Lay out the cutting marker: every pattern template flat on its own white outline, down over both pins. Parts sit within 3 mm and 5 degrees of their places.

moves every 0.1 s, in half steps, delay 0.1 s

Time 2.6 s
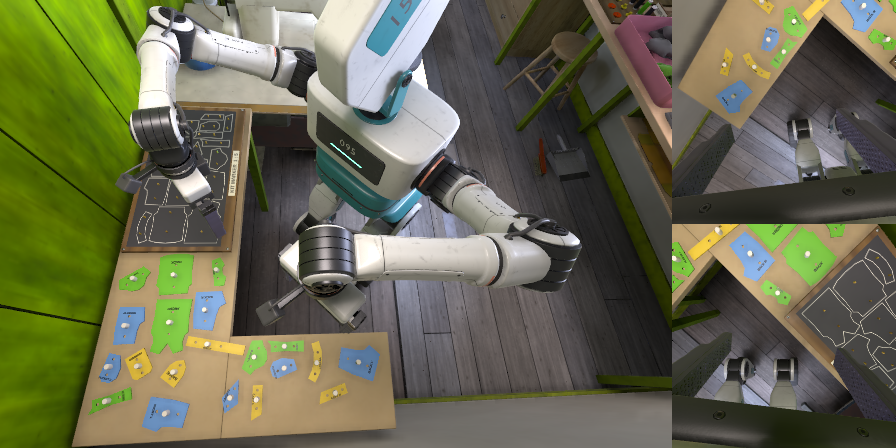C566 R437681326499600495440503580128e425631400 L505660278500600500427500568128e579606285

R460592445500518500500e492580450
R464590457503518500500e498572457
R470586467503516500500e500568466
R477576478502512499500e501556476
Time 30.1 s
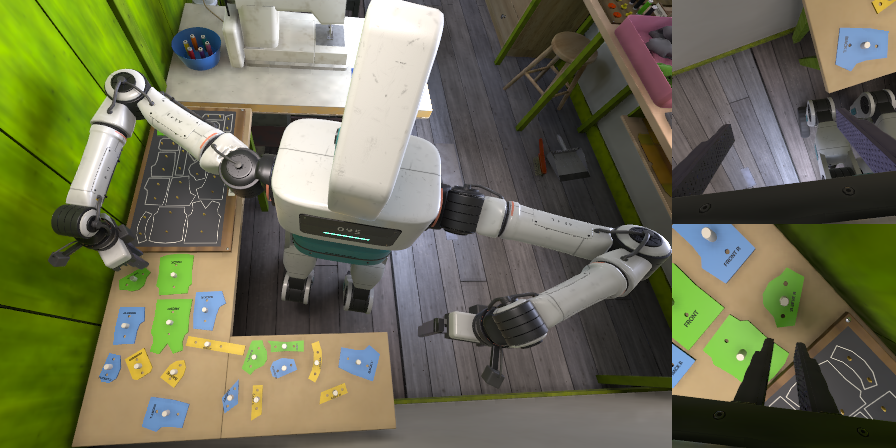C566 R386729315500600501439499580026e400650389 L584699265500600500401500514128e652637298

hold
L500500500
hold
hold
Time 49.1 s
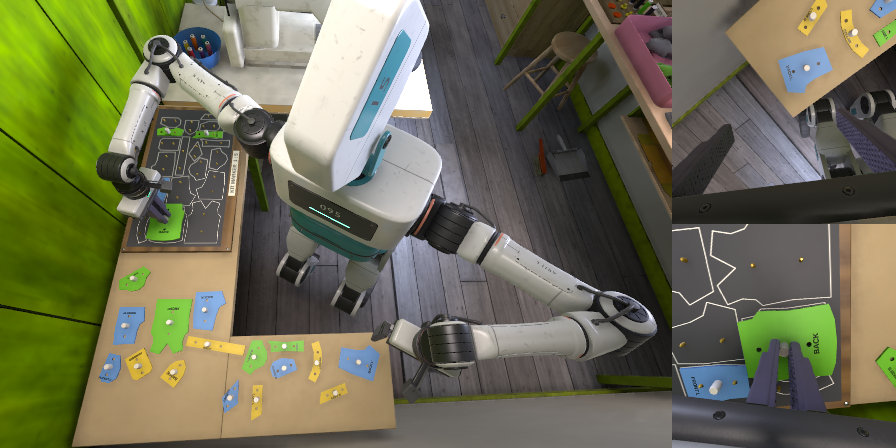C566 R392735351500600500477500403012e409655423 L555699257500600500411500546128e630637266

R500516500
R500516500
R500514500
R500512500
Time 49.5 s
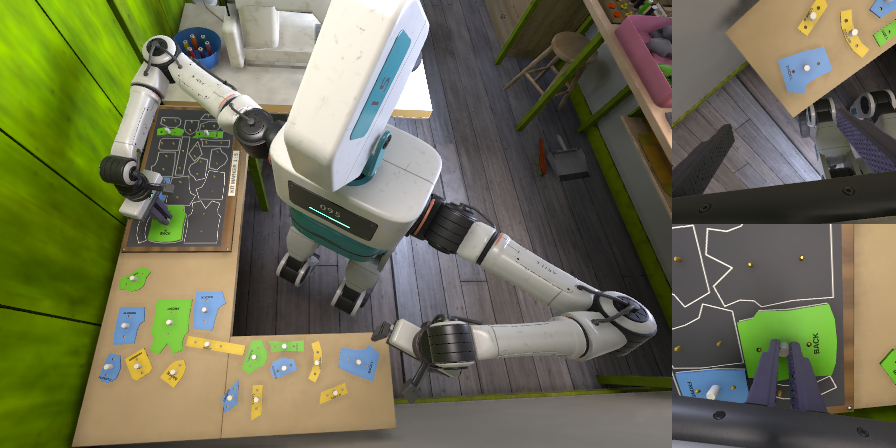C566 R392738351500600501476500403012e409655423 L555699257500600500411500546128e630637266

hold
hold
R500504500500500500514
hold
hold
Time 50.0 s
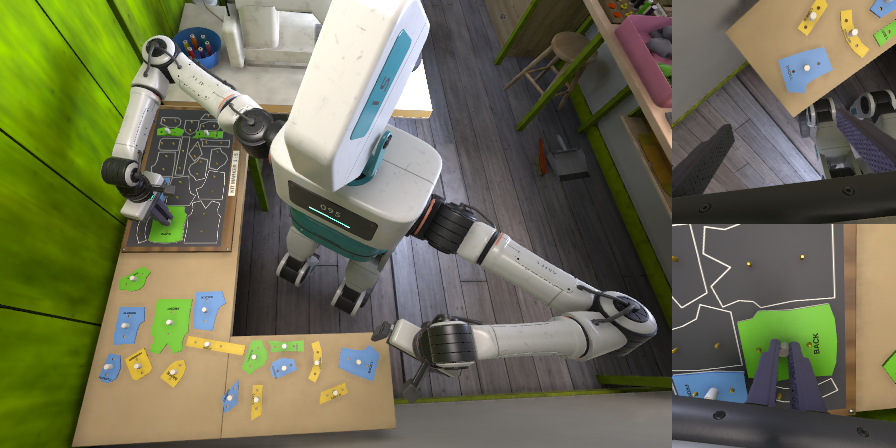C566 R392739351500600500476500403012e409655422 L555699257500600500411500546128e630637266

hold
hold
R500498500
hold
R500494500
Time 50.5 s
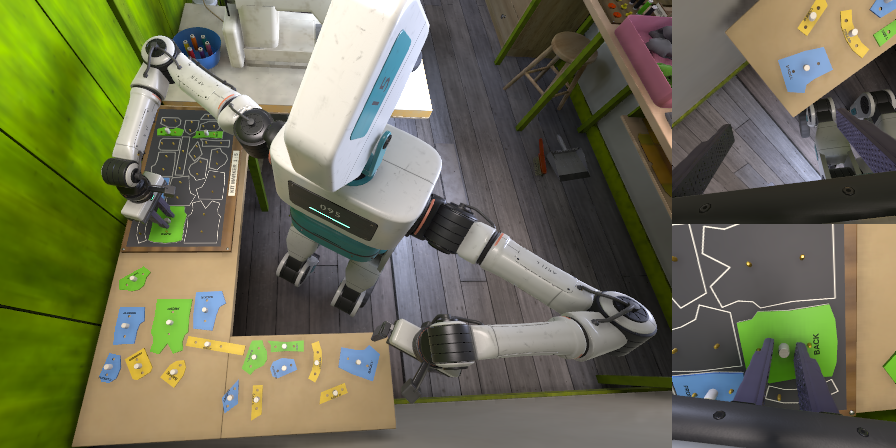C566 R392740351500600500477500403026e409655422 L555699257500600500411500546128e630637266

R500488497
R502478490500496500500e498508501
R504468476499490498500
R505470452500478500500
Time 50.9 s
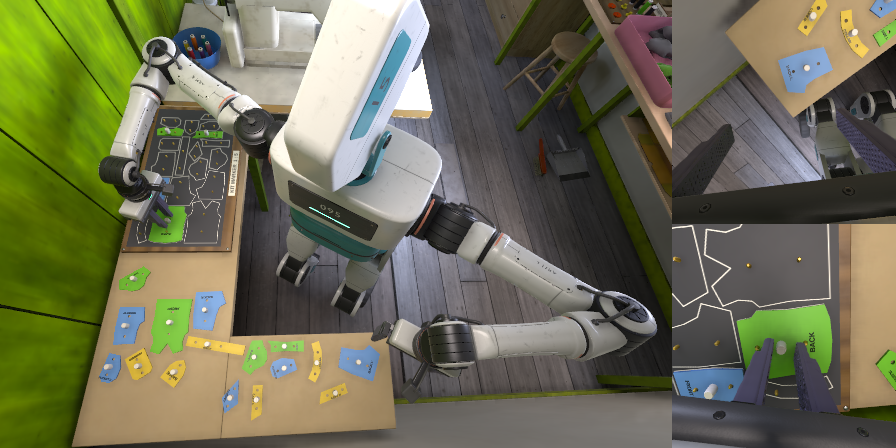C566 R392736350500600500479500402026e409656422 L555699257500600500411500546128e630637266

R506478428500468500500
R502484405500458500500
R499490389500452500500
R496496384500450500500
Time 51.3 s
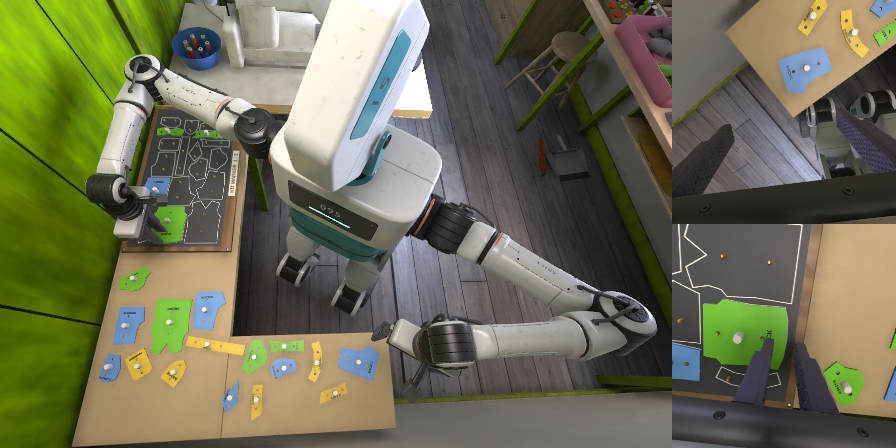C566 R393731332500600500506500400026e400658410 L555699257500600500411500546128e630637266

R490498384500450500500
R484500386498450501500
R478500386498450501500e484506389
R470500388498450501500
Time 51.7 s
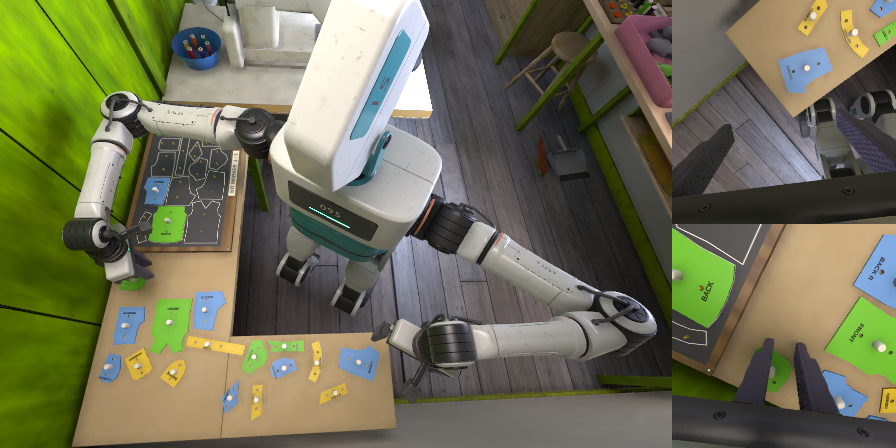C566 R391731307500600501543500410026e392663385 L555699257500600500411500546128e630637266

R464500390498450501500
R464506403497454500500
R464510418496460501500
R469520437497470503500
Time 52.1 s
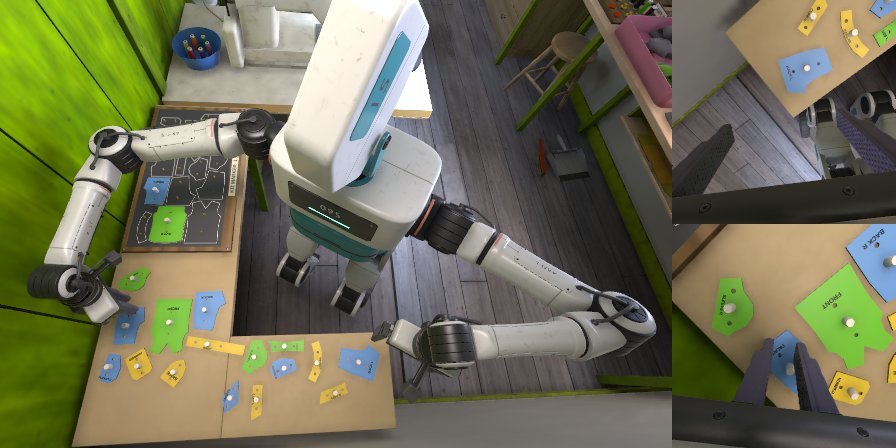C566 R384732284501600501572499431026e392664360 L555699257500600500411500546128e630637266

R475528454500478503500
R481536471500486503500
R489538486498494501500
R495536497498498501500
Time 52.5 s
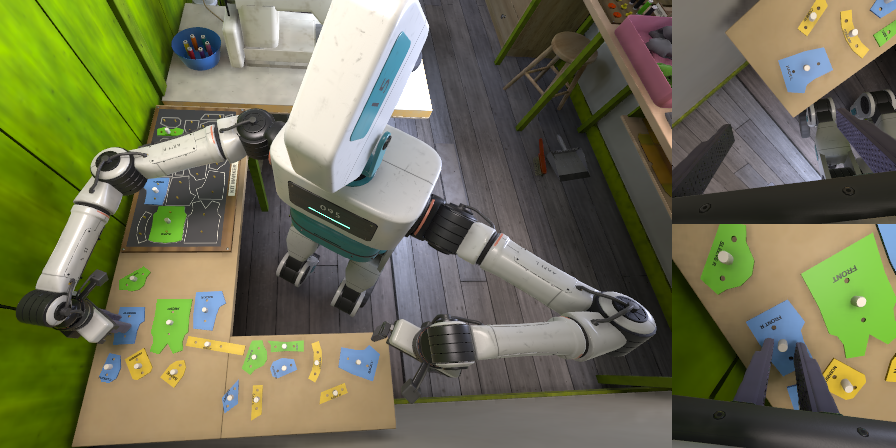C566 R379738275501600501582500442026e395666348 L555699257500600500411500546128e630637266

R499528498
R500516500
hold
hold
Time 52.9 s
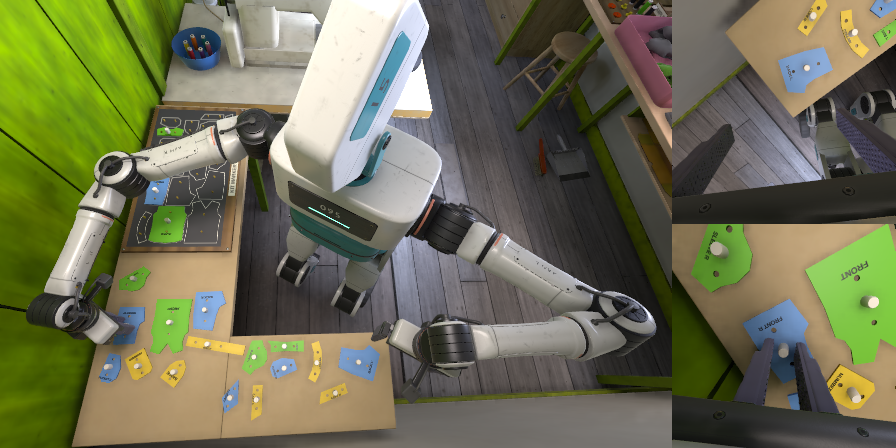C566 R379743275500600500582500443026e396668347 L555699257500600500411500546128e630637266

R499500498500500500483
R499500498
hold
hold
hold
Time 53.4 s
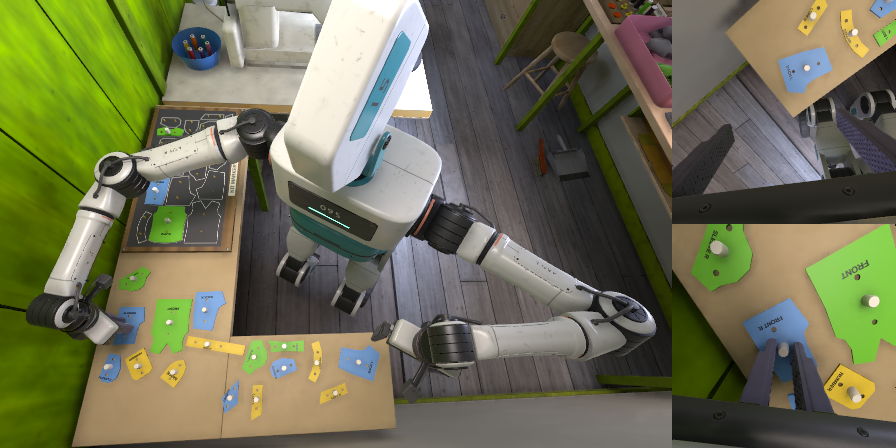C566 R379743275500600500582500443013e396669347 L555699257500600500411500546128e630637266

hold
R500498500
R500496500500500500496
R500490500
R501472504500502500500
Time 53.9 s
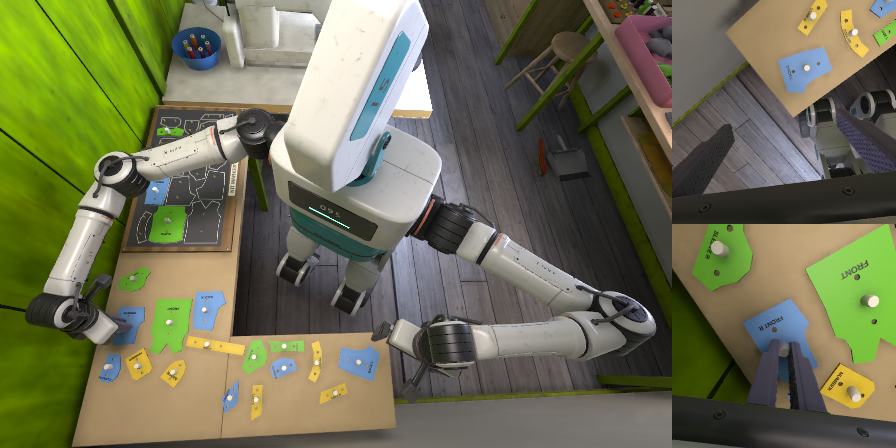C566 R379743275500600500582500443012e396668347 L555699257500600500411500546128e630637266

R505450509500506500500
R511432522500516500500
R516422539500528500500
R526438559499542498500
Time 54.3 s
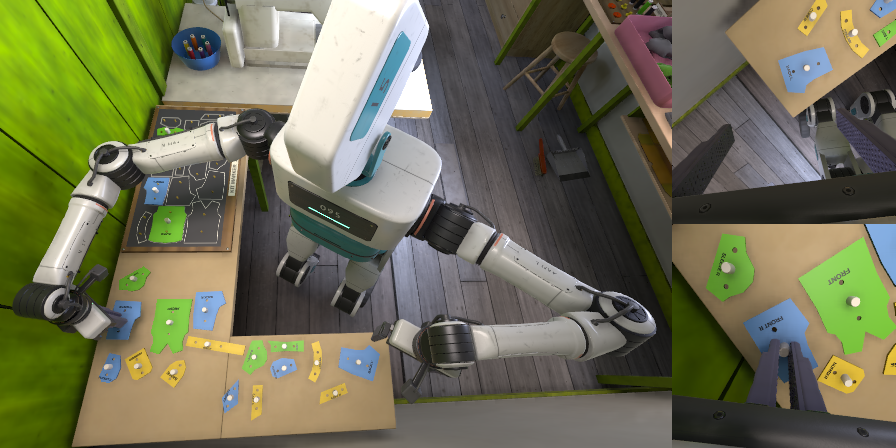C566 R380731278499600500577500436012e394665351 L555699257500600500411500546128e630637266

R531460575500554497500
R531480588502562499500e489486587
R532492595502566499500
R532498598502568496500
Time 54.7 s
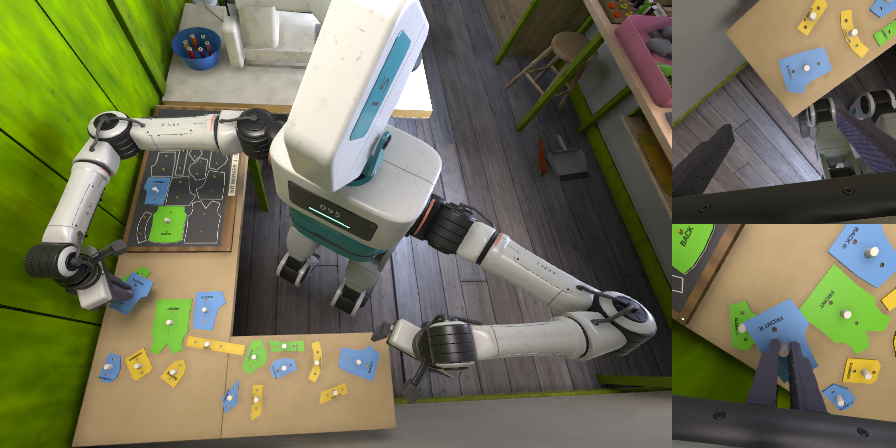C566 R386722295499600499544499410012e391661368 L555699257500600500411500546128e630637266

R526502601502570496500
R521502602502570499500
R520502603502568499500
R516502604503568497500
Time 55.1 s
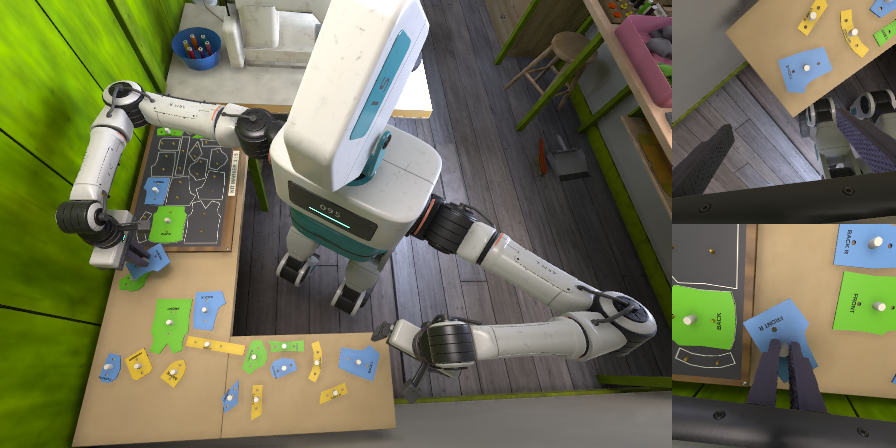C566 R392722317499600499493499400012e393660390 L555699257500600500411500546128e630637266

R510502603503570497500
R504500603502570499500
R501500602500568500500
R499500602502568499500e561496590
